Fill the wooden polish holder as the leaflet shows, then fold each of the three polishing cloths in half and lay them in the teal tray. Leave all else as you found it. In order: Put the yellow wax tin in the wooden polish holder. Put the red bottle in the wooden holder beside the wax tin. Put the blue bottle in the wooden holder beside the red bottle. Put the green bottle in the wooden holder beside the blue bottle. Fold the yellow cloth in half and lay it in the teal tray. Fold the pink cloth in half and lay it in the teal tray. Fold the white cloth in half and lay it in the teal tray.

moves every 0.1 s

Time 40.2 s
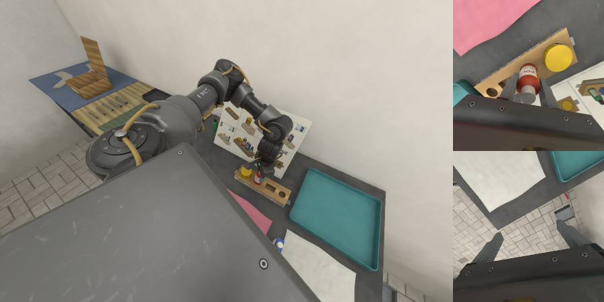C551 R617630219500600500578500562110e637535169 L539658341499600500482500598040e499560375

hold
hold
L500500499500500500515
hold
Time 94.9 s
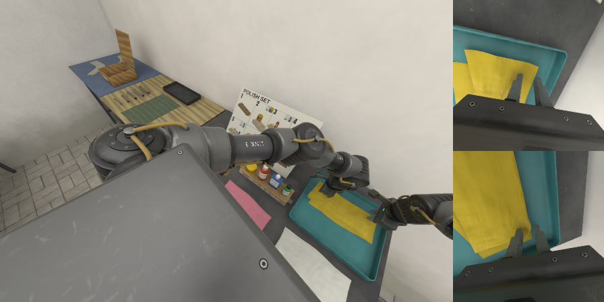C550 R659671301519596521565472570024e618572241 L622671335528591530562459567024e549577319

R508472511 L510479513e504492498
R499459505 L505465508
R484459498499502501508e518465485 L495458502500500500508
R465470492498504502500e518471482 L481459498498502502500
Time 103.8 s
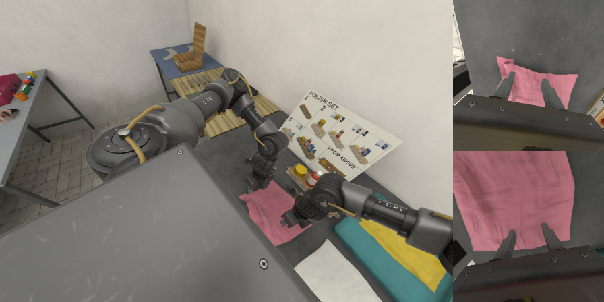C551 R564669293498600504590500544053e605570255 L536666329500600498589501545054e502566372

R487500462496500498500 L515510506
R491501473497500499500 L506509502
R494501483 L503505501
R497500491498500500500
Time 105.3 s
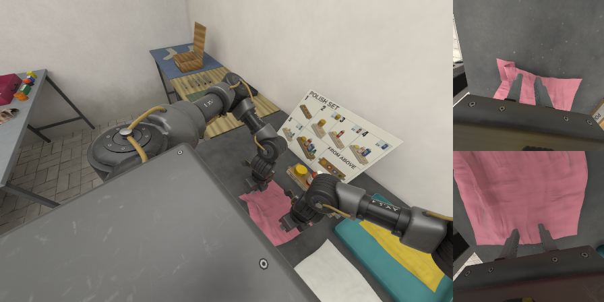C551 R563669293499600499588501547040e602570258 L532669327500600500588500547017e503569372

R509499552501497499500 L466500488500496500500
R509500550501497500500 L468503488500497501500
R509503544501497500500 L475507491500497501500
R507509532501497500500 L485511494e496509499
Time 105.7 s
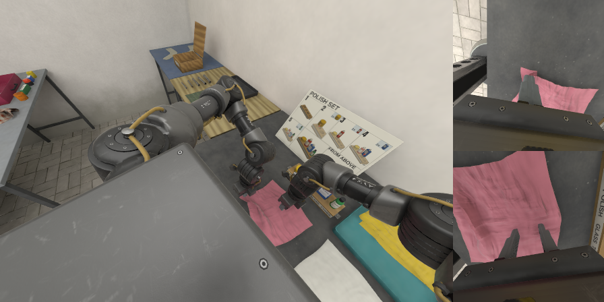C551 R566669312499600500586501551040e591569266 L520670323500600500586500551000e499572373

R504514521 L491514496
R502515510 L496513499
R501514504500500499500e489516501 L498511499
R501509501 L500506500
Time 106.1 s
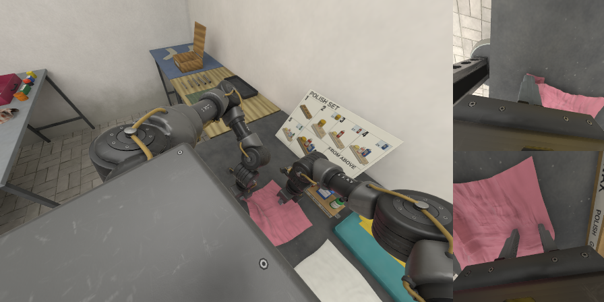C551 R568675318500600500585500552040e583574268 L518675322499600500586501552000e497576372

R500505500 L500504499
R500502500
hold
L500501500500500500500
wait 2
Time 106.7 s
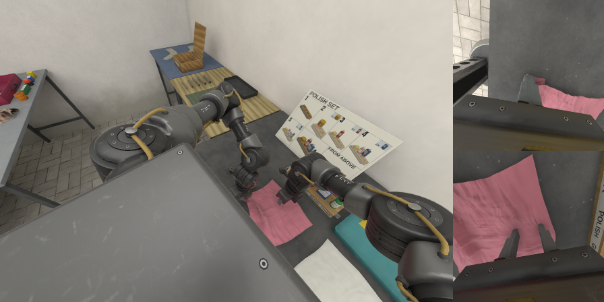C550 R568676319500600500585500552040e583575268 L518676322500600500586500552000e497577372

hold
L499501499
L492501497500500499500
L483501494
L474501492
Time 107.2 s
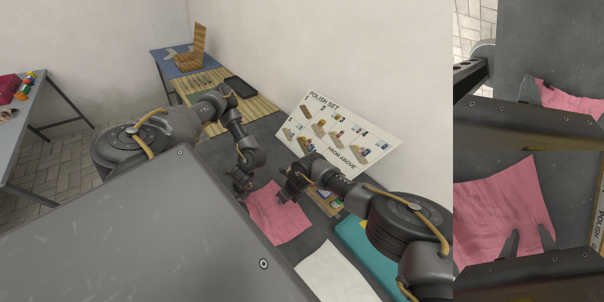C550 R567676319500600500585500552040e582575268 L514676321501600500586499552000e495578373

R500501500 L469500490
R500495500 L471488491
R500488498500500500503 L481476493500500501518
R498483488 L508473499
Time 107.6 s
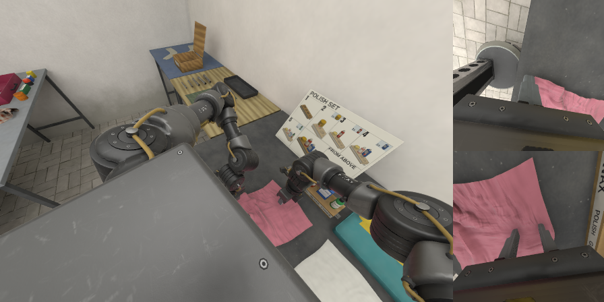C551 R568673318500600500585500552041e584574268 L505670317501600500586499552000e493577373

R494484474500500500507 L534480503500500501536e528474497
R492489461 L553488507e530476494
R490496454500500501503 L558494508500500500531e528481492
R489499451 L555499509
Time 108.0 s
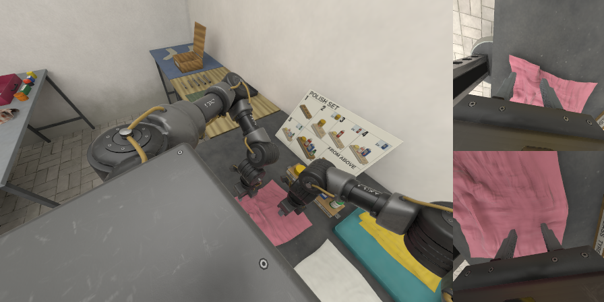C551 R564669303500600501585500552050e595571262 L524666320500600500586500552053e503569371

R487500452500500501503 L548501508500500500504
R488500456 L532506505
R490500461 L518509502
R493500472 L506509500
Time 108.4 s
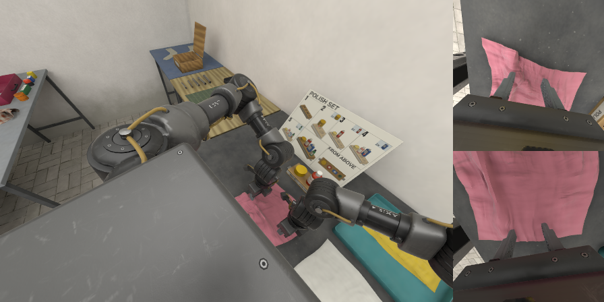C550 R559669286500600501585500552053e604574255 L536668322500600500585500552054e510568368

R495500483e504499497 L502505501
R498500491
R499500496499500500500
hold
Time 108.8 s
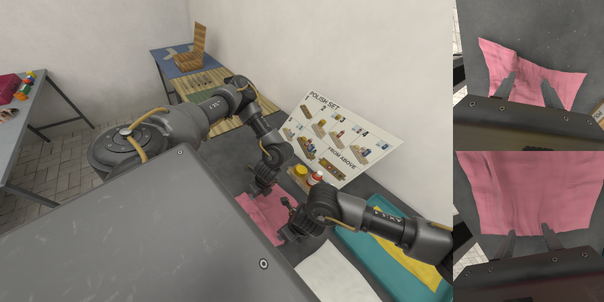C551 R559669282500600500585500552053e606574254 L536669322500600500586500552054e510569368

hold
R500500499
hold
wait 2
R502507501500502500500 L505507501500502500500
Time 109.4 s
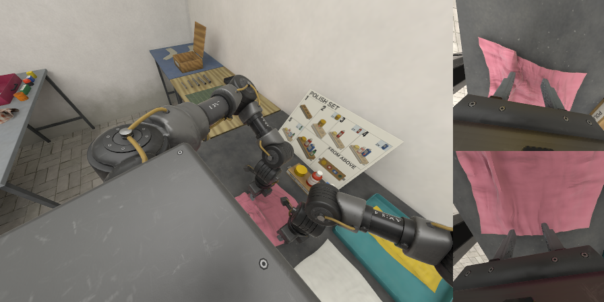C551 R559669282500600500585500552053e606574254 L536669322500600500586500552054e510569368

R504514502500503500500 L509513502500503500500
R504517502500503499500 L508517502
R503514501 L505515501
R501509500 L501510501
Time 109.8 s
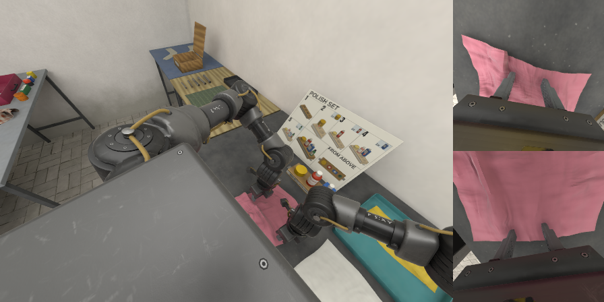C551 R560675283500600500587500549053e604578253 L539675323500600500587500550054e510573366

R500504500500500500500 L500504500
R500500500
hold
R500500500
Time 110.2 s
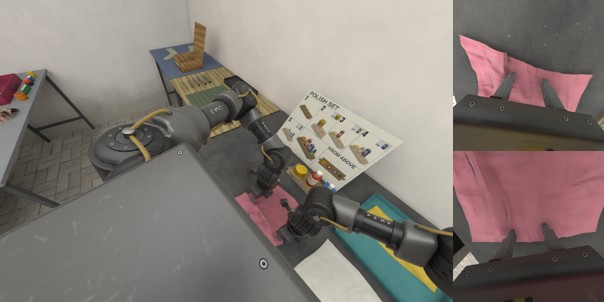C551 R560676283500600500587500549053e605578253 L539676323500600500587500550054e511574366

hold
L500501500
R500501500
R500502500 L500502500
R500502500 L500503500
R500503500500500500493 L500503500500500500493
hold
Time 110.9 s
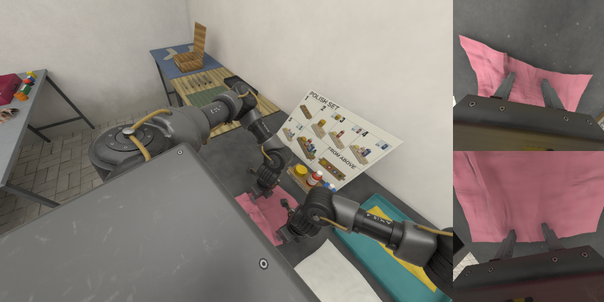C550 R560676283500600500587500549047e605578253 L539676323500600500587500550053e511574367

R500502500500500500493 L500502500500500500493
R501502500500500500493
L500502501500500500493
R501503500500500500493 L500503500
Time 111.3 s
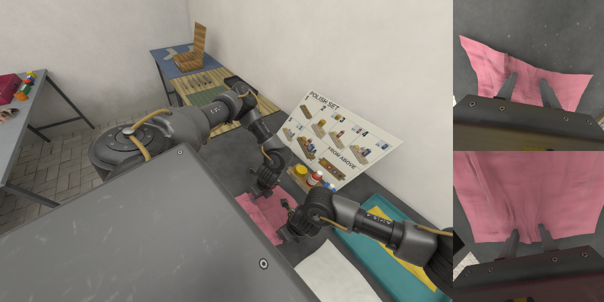C550 R560676283500600500587500549034e605578253 L539676323500600500587500549041e511574366

L500503500500500500493
R500502500500500500493 L500502500500500500493
hold
R501502500500500500493 L501503501500500500493
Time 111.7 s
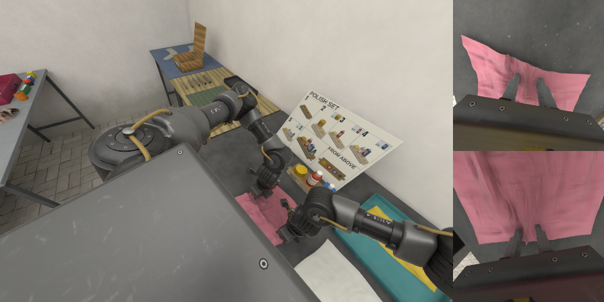C550 R560676283500600500587500549022e605579253 L539676323500600500587500549030e511574366

hold
R501503500500500500493 L500502500500500500493
hold
R501502500500500500494 L500502500499500500493
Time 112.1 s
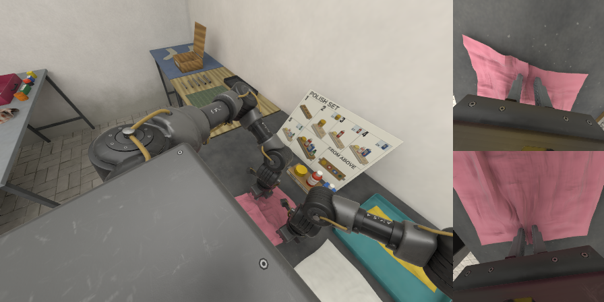C550 R560676283500600500587500549015e605579253 L539676323500600500587500549023e511574366

L500503500
R501503500500500500496 L500503501500500500493
hold
R501502500500500500497 L500502500500500500496
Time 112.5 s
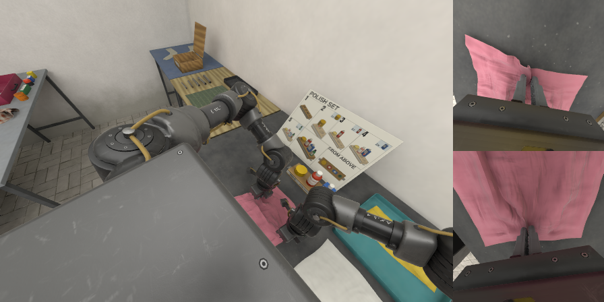C550 R560676283500600500587500549004e605579253 L539676323500600500587500549011e511574367

hold
R501503500 L500503500500500500497
hold
hold
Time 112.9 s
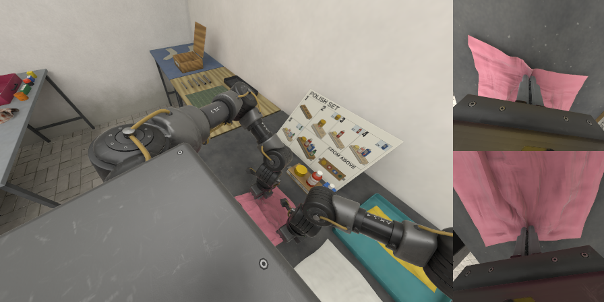C550 R560676283500600500587500549003e605579253 L539676323500600500587499549002e511574367

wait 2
R502494499 L501494500
R503483498 L500484500499499500500
R504468497501499500500 L500469500
R504457496e510461503 L499457499
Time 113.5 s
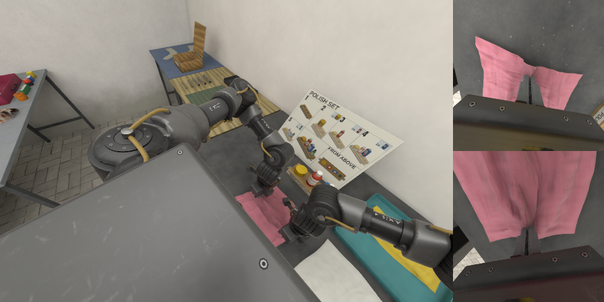C551 R561670282500600500587500549003e606574252 L539670323501600499587500550002e509570367

R507448494500498499500e510448504 L499448498500499501500
R510445492e512446499 L500445495500498501500
R518447487499496500500e517444490 L505447487500495501500
R525455482499493500500e520445481 L510454478500493501500e525456487
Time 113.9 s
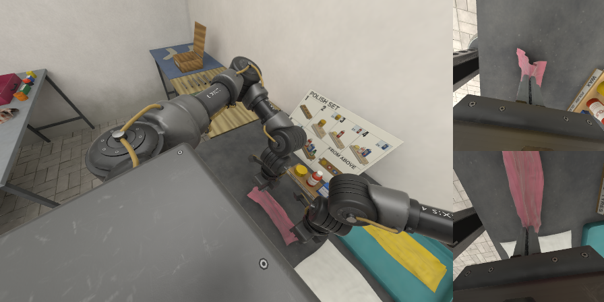C551 R564651280501600501586499551003e612554251 L539651322501600499586500552002e512554369

R532467477499489500500e523458473 L514466471500490501500e533461477
R533479476500487500500e524474469 L515478469500488501500e532472475
R528489480500489500500 L512489473500489501500
R521495487499492500500 L508496481500492500500
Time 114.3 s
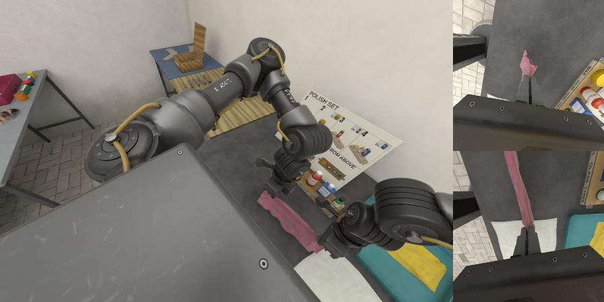C550 R576638272500600502577499564003e621541241 L545638310500600499577500564002e524543361

R511499493 L503500492
R504501498 L500501499
hold
hold
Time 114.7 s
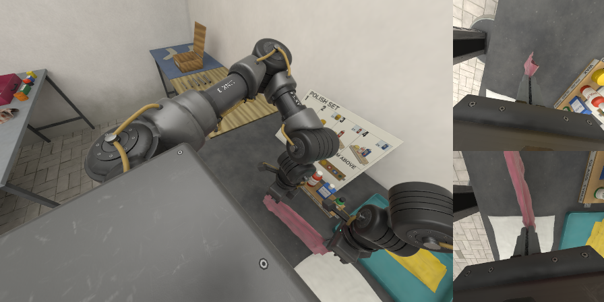C551 R579638270499600501574500567003e623540237 L546638307501600499574500567002e526543358

hold
hold
B501500497
B506500487
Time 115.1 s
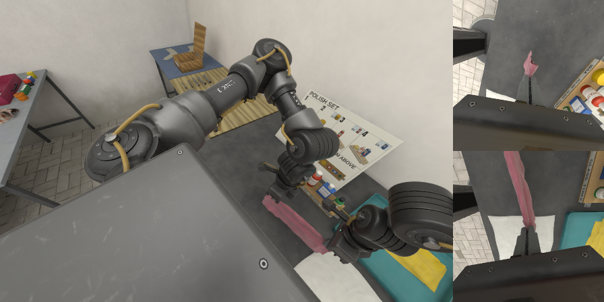C550 R579638270499600501574500567003e623540238 L546638307501600499574500567002e526543358

B513500470
R503502499 L501502501 B520499452
B525498436
B530498426
